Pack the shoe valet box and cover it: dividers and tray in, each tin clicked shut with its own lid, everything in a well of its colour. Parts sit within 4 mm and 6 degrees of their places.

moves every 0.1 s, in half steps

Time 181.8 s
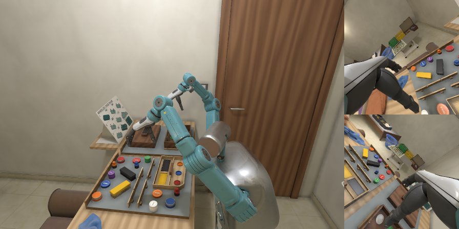C523 R499628570500600500401500489096t515488623i521606624m504606625e567631593 L463628465500600500599500511096t515512623i521394624m504394625e524625424

hold
R500498500 L500498500
R502492501e502492501 L502490501e499496504
R504482501e504484501 L504482501e498492506
R504474499e506476502 L504474501e501484509
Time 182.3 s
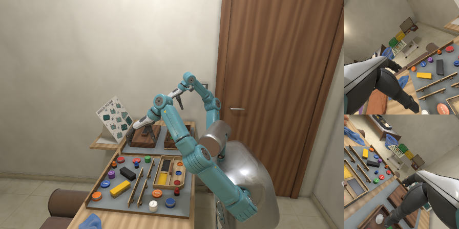C523 R499626570500600500401500489096t515488623i521606624m504606625e568630593 L463627465500600500599500511096t515512623i521394624m504394625e524624424

R503470499e506468502 L502468501499500502500e506478513
R502464501499500502500e508462501 L502462501e510470514
R502456501e509454499 L503456499e514466522
R502450501e508448494 L502450501e521462537
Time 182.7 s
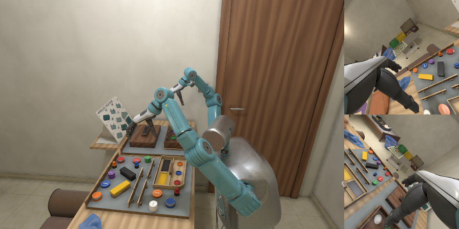C523 R500618570499600500401499489096t515488623i521606624m504606625e569621593 L464618465499600500599501511096t515512623i521394624m504394625e526618428

R500448500e505446491 L500446500e529458550
R500454500e506450496 L499454502e527460543
R502456501e507452498 L499450502501500503500e536458555
R500458500e509452499 L500448500e536456548
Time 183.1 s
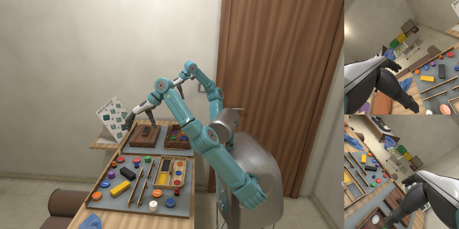C523 R500607570499600500401499489096t515488623i521606624m504606625e571610592 L464607465499600501599501511096t515512623i521394624m504394625e533609439

R500454500e507450498 L508448501499500502500e528454524
R500454500e507450498 L513448500497500501500e521454507
R499456497e507450498 L519442500497500501500e522452503
R500452500e508448496 L526432505499500504500e527446503
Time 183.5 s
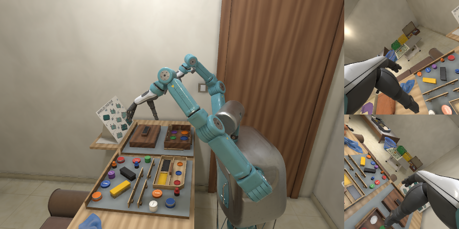C523 R500597570500600500401500489096t515488623i521606624m504606625e572599592 L467595465496600500599504510096t515512623i521394624m504394625e539598442

R502450501e506448496 L528426505499498504500e528444503
R500456500e507452498 L527432503499498504500e527446503
R498458499e507452498 L524434504499500502500e525448502
R497456501e506450496 L524434504499500502500e525448502
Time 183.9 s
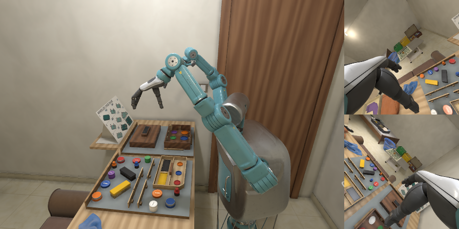C523 R500588570499600500401499489096t515488623i521606624m504606625e574588591 L472583466493600500599507511096t515512623i521394624m504394625e544586443

R500454500e506450496 L525430502499500504500e525446502
R500454500e504450495 L525430502499500504500e525446502
R500452500e504450495 L524432504499500504500e525448502
R498454499e503450497 L522434503e523448502
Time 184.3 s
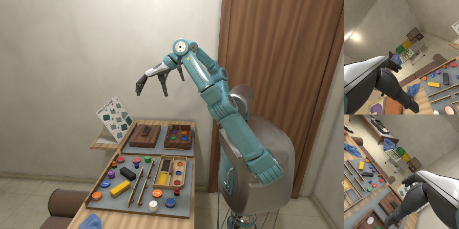C523 R500577570499600500401499489096t515488623i521606624m504606625e575577590 L479566466488599499599512510096t515512623i521394624m504394625e550575444

R498456499e503452497 L522436503499500502500e522448503
R500456500e503452497 L522438503499498502500e520450503
R500452500e502450494 L521436505e520448503
R497454501500500500500e501452496 L520438503497500501500e518450502
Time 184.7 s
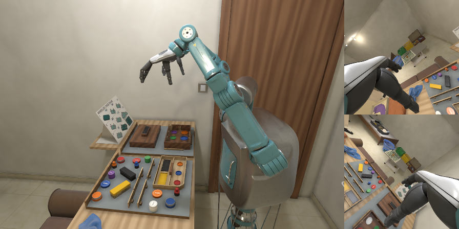C523 R500567570500600500401499489096t515488623i521606624m504606625e575566590 L483553467485599499598515511096t515512623i521394624m504394625e554563444

R498456499e501452496 L518436502497500501500e518450502
R498456499e501452496 L516438503499500502500e518450502
R498456499e501452496 L516440503e516450501
R500456500e501454498 L518440504500500500500e516450501
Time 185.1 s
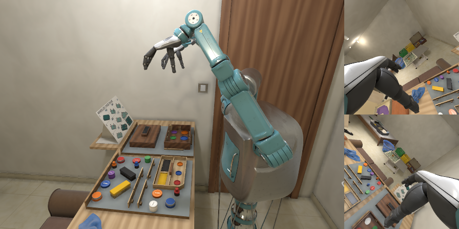C523 R499559570500600500401500489096t515488623i521606624m504606625e576556589 L487542467483598499598517510096t515512623i521394624m504394625e558552445

R500454500e499454497 L516440501e516450501
R497452501e499452496 L516438501497498501500e516450501
R497456501e499452496 L514442503e515452501
R498462499e502456501 L511450504500500500500e510454501
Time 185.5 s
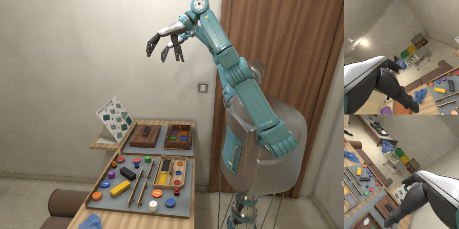C523 R499548570500600500401500489096t515488623i521606624m504606625e576545589 L491528467480598498597520511096t515512623i521394624m504394625e562541445

R498470499e502462505 L508460503e502458494
R498476499500500500500e501472504 L506470502500500500500e500470494
R498484499e497484501 L504480499e501482498
Re498492499 L504490499e502492501
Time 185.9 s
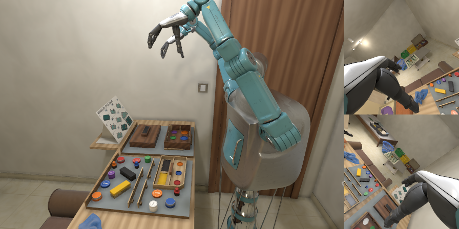C523 R499543569500600500401500489096t515488623i521606624m504606625e576539590 L493521468481598498598519510096t515512623i521394624m504394625e562535444

L502496501e502496501
hold
hold
hold
R500498500
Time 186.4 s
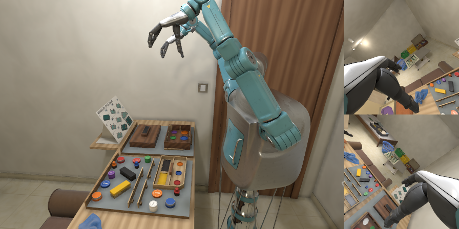C523 R499542569500600500401500489096t515488623i521606624m504606625e576539590 L493521468481598498598519510096t515512623i521394624m504394625e562534444

B501500506
B502500517
B503500529
B504500539
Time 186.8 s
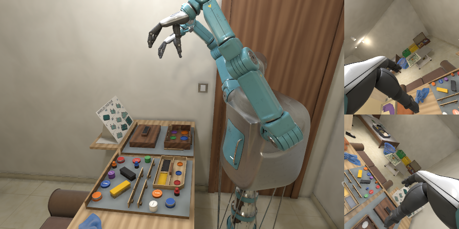C523 R494542565500600500401500485096t515488623i521606624m504606625e570539588 L493521463481598497597520515096t515512623i521394624m504394625e563534442

B505500549
B506500558
B507500565
B508500571
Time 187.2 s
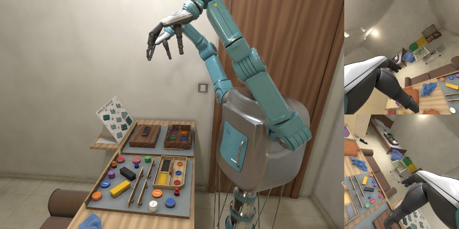C523 R479542544500600500405500468096t515488623i521606624m504606625e550539581 L495521444481598494593520531096t515512623i521394624m504394625e568534435

B508500575
B508500576
B508500576
R502498501500500500500 B508500575
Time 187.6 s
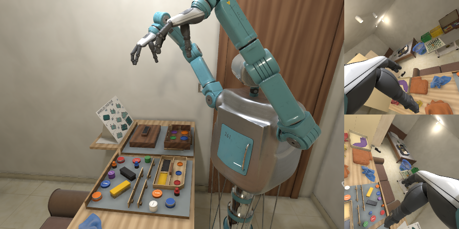C523 R464542513500600500415500447096t515488623i521606624m504606625e525539565 L503521419483598490583519552096t515512623i521394624m504394625e576534428

B508500571
R500500500 B508500565
B507500558
B505500550
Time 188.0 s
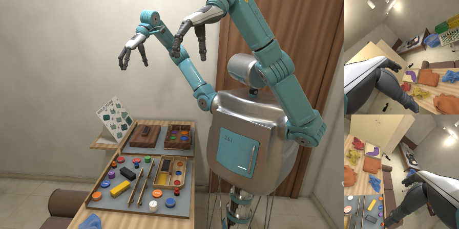C523 R457542483500600500428500431096t515488623i521606624m504606625e506539546 L514521399486598487571519568096t515512623i521394624m504394625e584534423

B504500540
B503500529
B502500517
B501500507
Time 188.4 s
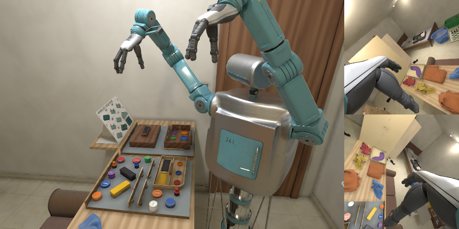C523 R457542469500600500435500424096t515488623i521606624m504606625e499539537 L522521391487598486564519574096t515512623i521394624m504394625e589534421

hold
hold
hold
hold
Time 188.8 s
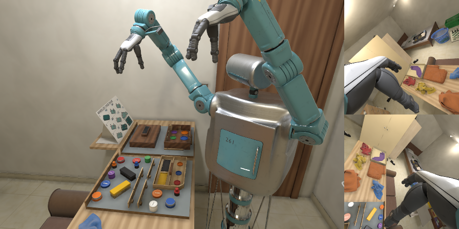C523 R457542469500600500435500424096t515488623i521606624m504606625e499539537 L522521391487598485564519574096t515512623i521394624m504394625e589534421

hold
R497502501
R492508506501502498500
R481518512501506498500
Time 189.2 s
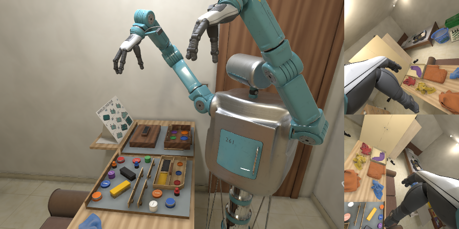C523 R456543470500600500434500425096t515488623i521606624m504606625e499539537 L522521391487598485564519574096t515512623i521394624m504394625e589534421

R470530519501512496500e481522512
R459544528504516495500e471532516
R448558535505518493500e466542518 Le499500504
R441570541505522493500e465550522
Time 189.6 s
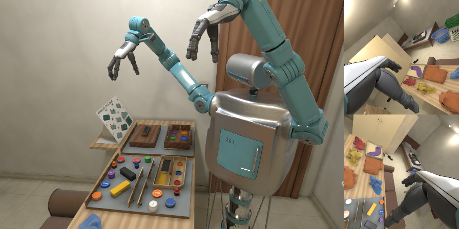C523 R448552475504600502427504432096t515488623i521606624m504606625e493546540 L522520391487598485564520574096t515512623i521394624m504394625e589534420

R434584549505528493500e462562525
R432596555505530493500e460572529 Le501500498
R434608557506534494500e462582529
R435618558506536494500e465590528
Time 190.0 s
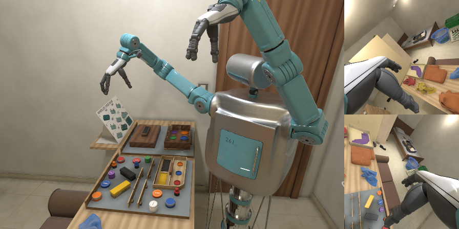C523 R436569485510599503416510447096t515488623i521606624m504606625e485561546 L522521391487598485564520574096t515512623i521394624m504394625e589534421

R439624561506538496500e471600528
R446632566506542496500e478608528
R456636567505544498500e488614528
R466638567504544499500
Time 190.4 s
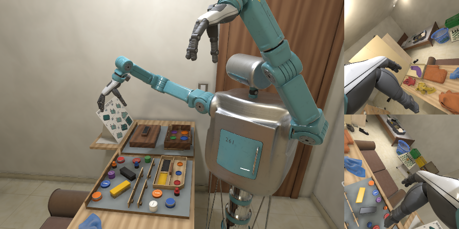C523 R422600500515599503404515479096t515488623i521606624m504606625e480584552 L522521391487598485564519574096t515512623i521394624m504394625e588534422

R476636564504546501500
R487634563503548503500e519620517
R499630565505548504500
R509622565504548506500
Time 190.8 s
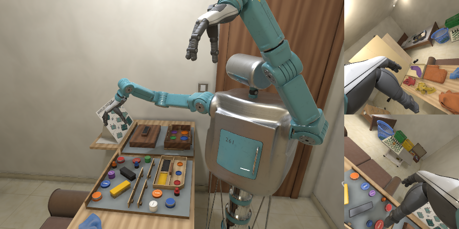C523 R419629514514599500402514513096t515488623i521606624m504606625e484609556 L522521391487598485564519574096t515512623i521394624m504394625e589534421

R518612559504548508500e546606507
R527602558504546508500e552598501
R532592553502544507500e555588500
R537582551504542508500e556576496
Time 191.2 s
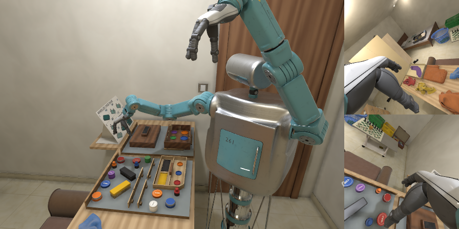C523 R424651526508600498412509546096t515488623i521606624m504606625e495631557 L522521391487598485564519574096t515512623i521394624m504394625e589534421

R539570547504540506500e555566494
R541558542504536506500e551556492 Le501500498
R539548535504532506500e549546494
R534540531502526505500e542536495 Le499500508
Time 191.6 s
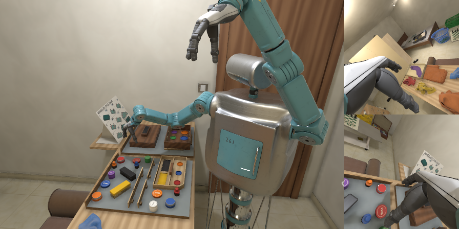C523 R433664535503600499427503568096t515488623i521606624m504606625e507643556 L522521391487598485564519574096t515512623i521394624m504394625e589534420

R528530524502520505500e534528495
R522520516503516503500e525520496
R514512509502510501500e514510496
R505504504e505504498 Le501500496
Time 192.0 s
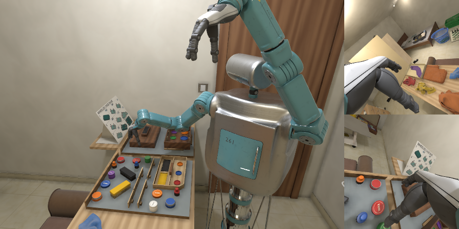C523 R437669539500600500436500577096t515488623i521606624m504606625e512648555 L522520391487598485564520574096t515512623i521394624m504394625e589534420

hold
R500500500500500500500
hold
hold
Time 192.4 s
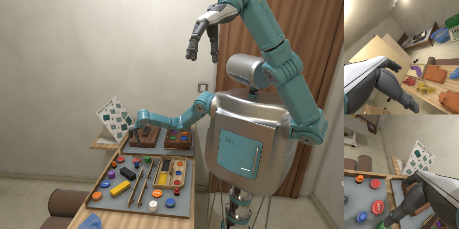C523 R437669539500600500436500577096t515488623i521606624m504606625e512648554 L522521391487598485564519574096t515512623i521394624m504394625e589534421

R500500500
Ri501500500
Ri502500500m501500500
Rm502500500
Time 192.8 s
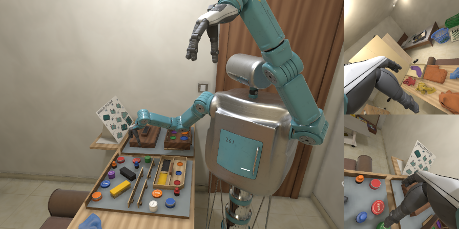C523 R437669539500600500436500577096t515488623i522605624m505606625e512648554 L522521391487598485564520574096t515512623i521394624m504394625e589534421

Ri502500500
hold
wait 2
R500524500t500501500i500497501m500499500
R500552500t500506501i500490501m500493500
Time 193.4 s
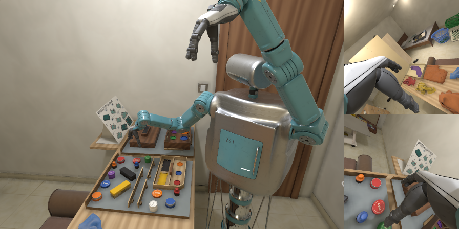C523 R437673539500600500436500577096t515489623i524604625m506606625e513649554 L522521391487598485564519574096t515512623i521394624m504394625e589534421

R500578500t500511501i500486501m500488500
R500588500t500508501m500488500
R500580500t500506500i500497499m500495500e523514493
R500564500t500505500i500499500m500495500e516508497 Le500500500
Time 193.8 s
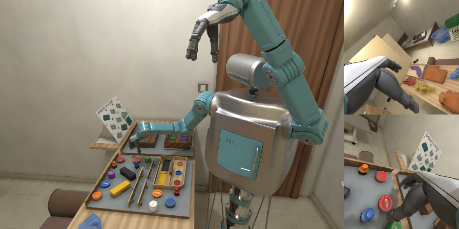C523 R437689539500600500436500577079t515499624i524592625m506594625e518653552 L522520391487598485564520574096t515512623i521394624m504394625e589534420

R500536500i500499500m500498500
R500512500t500511501i500494501m500494500
R500500500t500503500i500499500m501499500
Rt499500500
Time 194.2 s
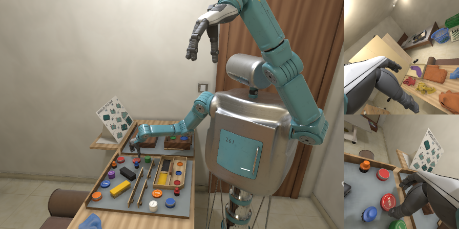C523 R437693539500600500436500577068t515506625i524589626m506590625e519653552 L522521391487598485564519574096t515512623i521394624m504394625e589534421

R500504500t500497500
R499530497
R499558496t500499500
R501560496
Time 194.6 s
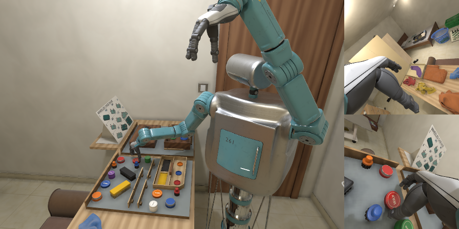C523 R437701539500600500436500577073t515503625i524590625m507591625e520655550 L522521391487598485564520574096t515512623i521394624m504394625e589534421

R501544498
R500530500
R500522500
R500514500
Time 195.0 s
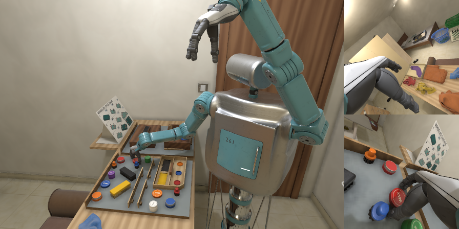C523 R437706539500600500436500577073t515503625i524590625m506591625e521656549 L522521391487598485564520574096t515512623i521394624m504394625e589534421

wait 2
Rm500500501
R503508499t500502500i500497500m500497501
R503502499t500504500i500495500m500495501
R503498499m500495500
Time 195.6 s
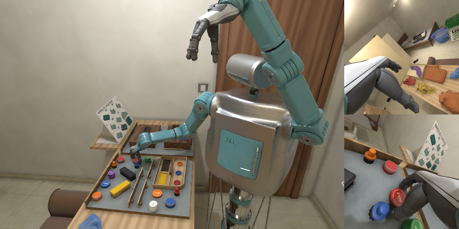C523 R437706539500600500436499577070t515504625i524588625m506591625e521656548 L522521391487598485564519574096t515512623i521394624m504394625e589534421

R502498501t500504500i500495500
R500498500500500500500t500504500i500495500m500495500
R500498500t500504500i500495500m500495500
Rt500504500i500495500m500495500
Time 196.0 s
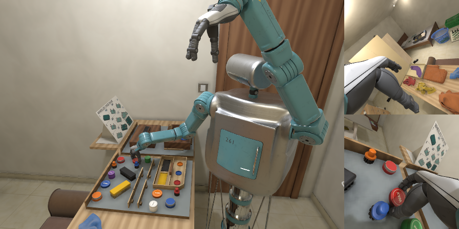C523 R437705539500600500436500577059t515508625i524582625m506584625e521656549 L522521391487598485564519574096t515512623i521394624m504394625e589534421

Rt500504500i500495500m500495500
Rt500504500i500495500m500495500
Rt500504500i500495500m500495500
Rt500504500i500495500m500495500
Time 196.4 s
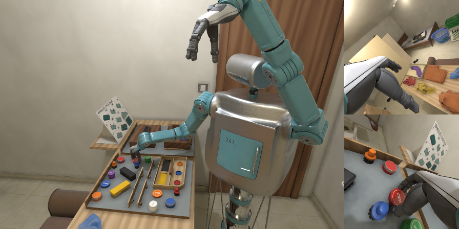C523 R437705539500600500436500577051t515512625i524577625m506578625e521656549 L522521391487598485564520574096t515512623i521394624m504394625e589534421

Rt500499500i500501500m500495500
Rt500505500i500498500m500499500
Rt501512499i499495499m500496499
Rt501520497i499491498m500494497
Rt501519497m500492497
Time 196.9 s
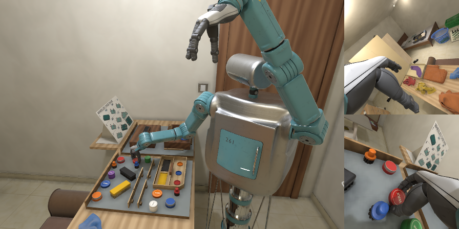C523 R437705539500600500436500577047t515514624i524575625m506576625e521656549 L522521391487598485564519574096t515512623i521394624m504394625e589534421

Rt501520497i499489499m500490498
Ri499489499m500490498
R500494500
R500488500
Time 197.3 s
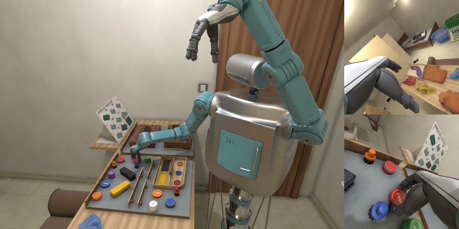C523 R437705539500600500436500577047t515514624i524575626m506576625e521656549 L522521391487598485564519574096t515512623i521394624m504394625e589534421

R500480500
R500472500
R496458501500502500500e488488511
R487448500500506500500e477486507 Le499500502
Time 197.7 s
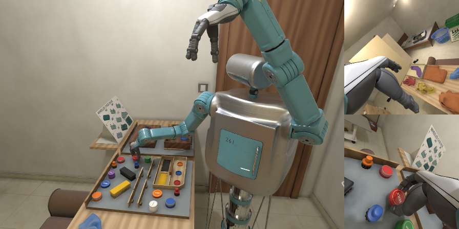C523 R437697539500600500437499578047t515514624i524575626m506576625e520655550 L522520391487598485564520574096t515512623i521394624m504394625e589534420

R466466501500518500500
R446492503500530500500
R434502502500536500500
R432500502500538500500
